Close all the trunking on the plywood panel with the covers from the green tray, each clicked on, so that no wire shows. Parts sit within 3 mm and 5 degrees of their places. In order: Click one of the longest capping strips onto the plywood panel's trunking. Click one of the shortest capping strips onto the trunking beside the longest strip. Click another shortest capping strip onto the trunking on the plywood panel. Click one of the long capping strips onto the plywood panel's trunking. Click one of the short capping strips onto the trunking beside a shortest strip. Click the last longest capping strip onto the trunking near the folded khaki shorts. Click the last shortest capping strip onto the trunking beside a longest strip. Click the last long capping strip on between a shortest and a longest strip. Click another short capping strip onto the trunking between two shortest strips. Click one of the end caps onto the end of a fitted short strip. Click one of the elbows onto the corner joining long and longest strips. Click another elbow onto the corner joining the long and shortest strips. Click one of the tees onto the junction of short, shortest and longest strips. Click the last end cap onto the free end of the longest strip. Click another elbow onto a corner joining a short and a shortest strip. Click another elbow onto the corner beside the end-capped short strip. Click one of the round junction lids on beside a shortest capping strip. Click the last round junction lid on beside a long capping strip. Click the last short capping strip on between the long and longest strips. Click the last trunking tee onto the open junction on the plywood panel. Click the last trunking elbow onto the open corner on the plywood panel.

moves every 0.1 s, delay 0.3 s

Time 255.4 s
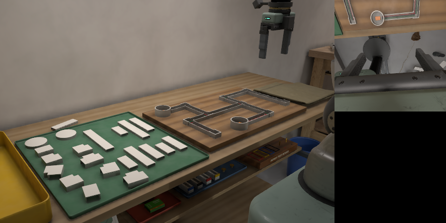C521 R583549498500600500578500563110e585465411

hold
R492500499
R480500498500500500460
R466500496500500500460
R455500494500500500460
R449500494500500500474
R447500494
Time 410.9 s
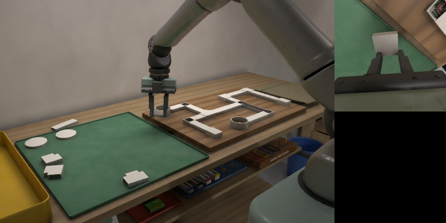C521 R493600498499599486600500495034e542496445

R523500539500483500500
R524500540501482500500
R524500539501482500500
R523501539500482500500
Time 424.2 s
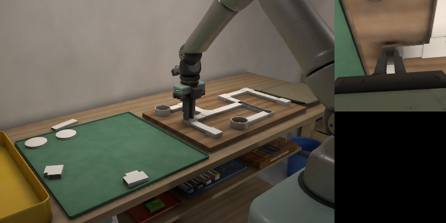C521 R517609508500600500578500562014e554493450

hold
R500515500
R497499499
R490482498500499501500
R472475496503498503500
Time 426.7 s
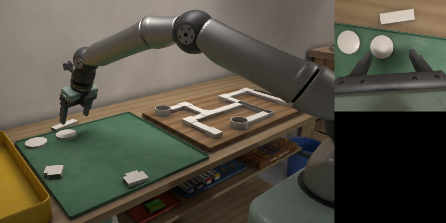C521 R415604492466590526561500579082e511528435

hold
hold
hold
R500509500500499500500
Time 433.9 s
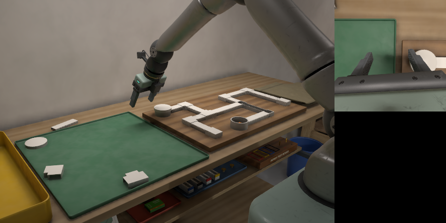C521 R469598519466588533569500572078e542498446

R454500475501493501500
R453499475501493502500
R453500475501493502500
R453501475501493501500
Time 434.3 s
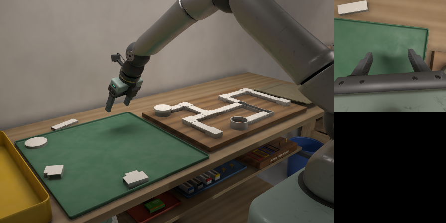C521 R448598507461587530561500579078e532503441

R453500474500493501500
R453500475500493502500
R453500475501492502500
R453501475501492501500
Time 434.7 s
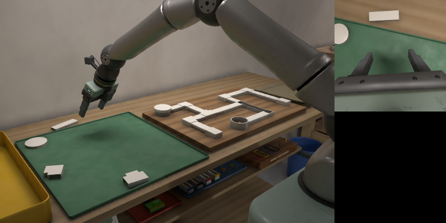C521 R427598496457586527552500585078e522511438

R453503475501493501500
R456507477501494502500
R462513480500494502500
R470516485500495501500
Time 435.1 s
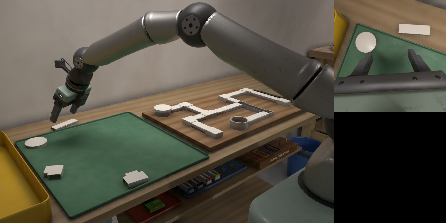C521 R407599485453585522542500591078e512526434

R482518491
R492516496
R498508501
hold
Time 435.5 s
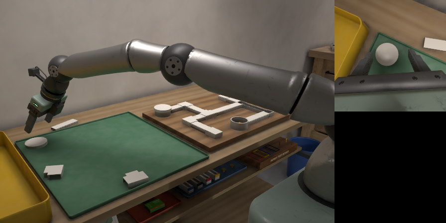C521 R392605476450585518535500594078e504550430

hold
R500499500
hold
hold
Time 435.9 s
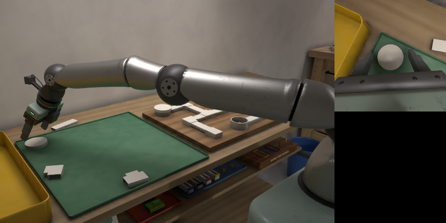C521 R391608476450584519535500594078e504553430

R500509500501499501500
R499517499
R500519499
R500516500
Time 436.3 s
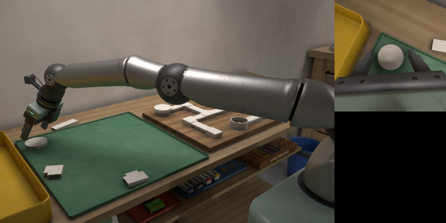C521 R391608476449584519535500594078e504552430

R500508501
hold
hold
R500500499500500500481
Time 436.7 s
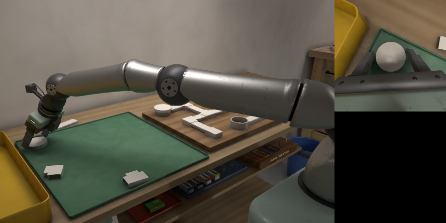C521 R391616476449584519534500594078e504555430

hold
R500500500
hold
R500500500500500500492
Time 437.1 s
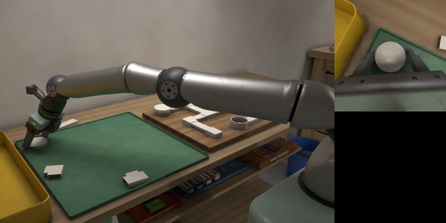C521 R391616476449584519534500594067e504555430

R500500500
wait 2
R501488500
R503477501
R512471502500501500500
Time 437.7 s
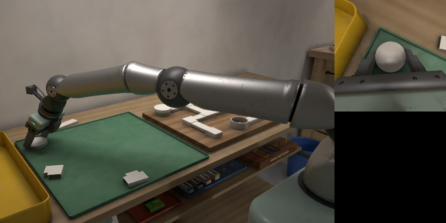C521 R391616476449584519534500594067e504555430

R522474503
R531475505500501500500
R540482506500502500500
R548489507499503500500
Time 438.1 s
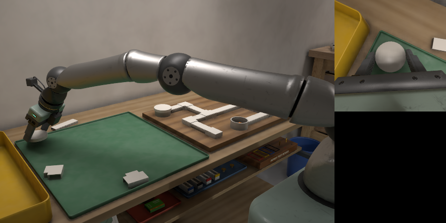C521 R394607476449584520535500594067e507536432

R552493507
R552498508500502499500
R552500507500503499500
R552501507
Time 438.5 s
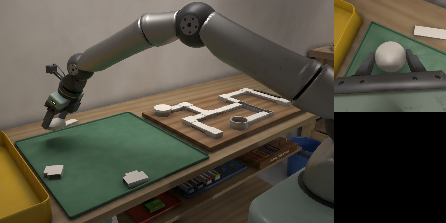C521 R412599480448583521538500592067e520511434

R553501508499502499500
R552501509500503499500
R551500508500503500500
R551501508500502500500
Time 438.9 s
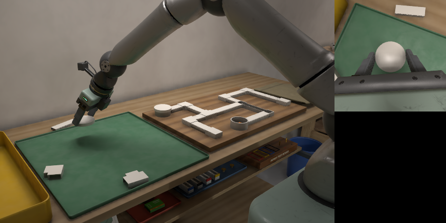C521 R435599483449583523541500591067e533497436

R552501509499502500500
R551500508499502499500
R551500508500502499500
R551501508500503500500
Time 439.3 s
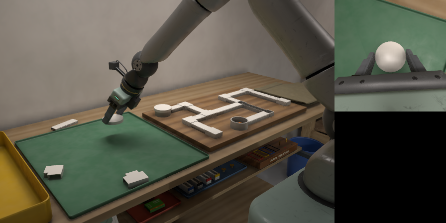C521 R458599487450583525545500590067e547489439

R552501508500503500500
R552500508500502500500
R551500508500502500500
R551501509499502500500
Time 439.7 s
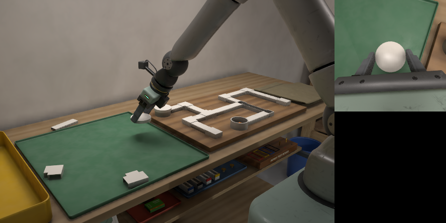C521 R481599491452583527548500588067e563483442

R551500508500502500500
R552500508500503500500
R551500508500503500500
R551501509500502500500
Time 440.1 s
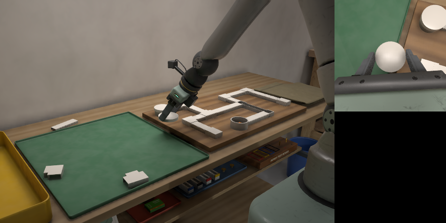C521 R504599494452583528551500586067e581480445

R552501509500502500500
R552501508499503500500
R552501508499503500500
R551501509500502500500
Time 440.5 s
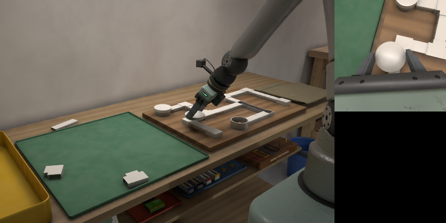C521 R526600498453583530554500584067e600480445

R549502508500502500500
R542503507500502500500
R530505505500502500500
R517505503
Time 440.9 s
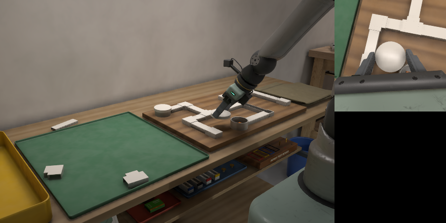C521 R549600502454583531557500582067e620483441

R507503501
hold
R500500500
hold
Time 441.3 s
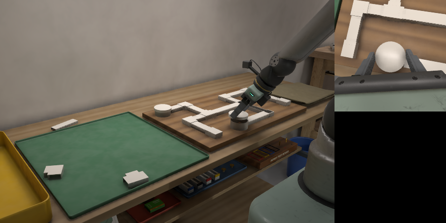C521 R560602503455583532559500581067e628485440

R501501500
R501504499
R501507499
R500509499
R500510500
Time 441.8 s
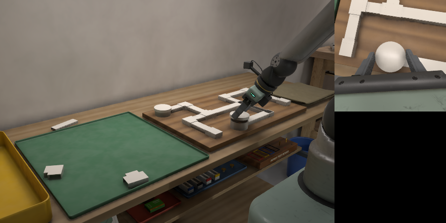C521 R561602503455583532559500581067e628486440

R501511500501501499500
R501512500
R500514500500500500500
R500516500
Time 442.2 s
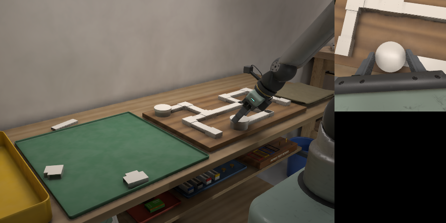C521 R561606503456583533559500581067e626487443

R500517500
hold
hold
hold
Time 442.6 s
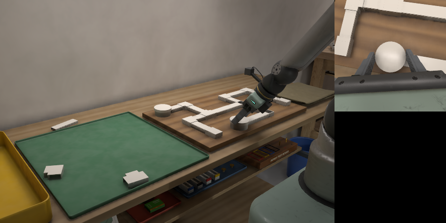C521 R561607503454582535560500580067e627488444

R501507500
R501500500
R501498500
hold
hold
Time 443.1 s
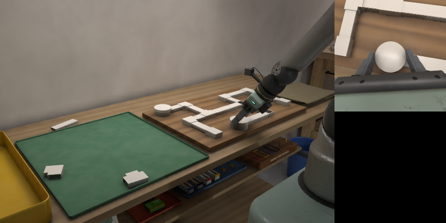C521 R561607503454582534560500580067e627488443

R500500500500500500500
hold
hold
hold
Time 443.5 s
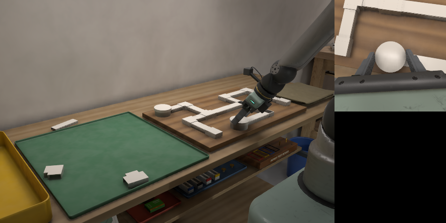C521 R561607503456583533560500580067e626487444

R500500500500500500510
hold
R500499500
R500490499
R498479500
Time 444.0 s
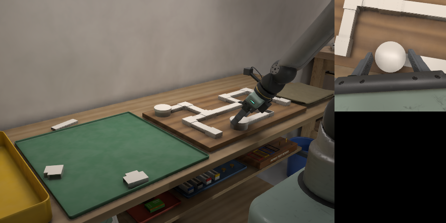C521 R561607503456583534560500580077e626487444

R481479501500499500500
R461487504500499501531
R449494504501500501500
R448497504501500501500
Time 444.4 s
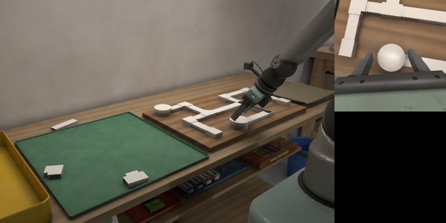C521 R558600503455583533559500580077e624484440

R448499504501500502500
R449500505501500502500
R448500504502500501500
R447500504502500501500
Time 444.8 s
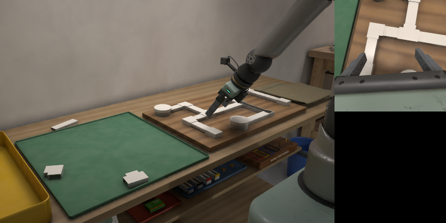C521 R535598505454582534559500581108e606482445

R448500504501500502500
R449500504501500502500
R448500504
R447500504502500501500
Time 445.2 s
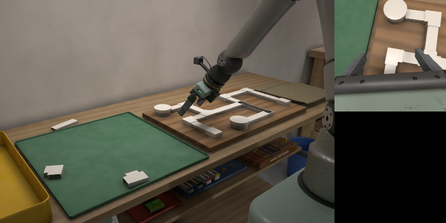C521 R512598507452580536559500581108e585483448

R448500504502500502500
R448500504
R448500504501500502500
R448500504
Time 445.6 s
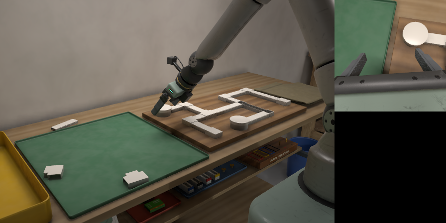C521 R489599509450578537559500581108e566486448

R449500504502500501500
R448500504502500502500
R448500504
R449500505501500502500
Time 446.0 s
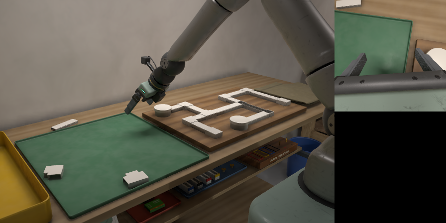C521 R466599511448577538559500581108e549493446

R448500504502499502500
R449500504502500502500
R449500504
R448500504501500502500
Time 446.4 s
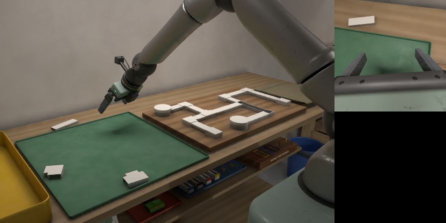C521 R443599512446575539559500581108e534503444

R448502505502500502500
R449504505502500502500
R455509504
R463515505501500502500
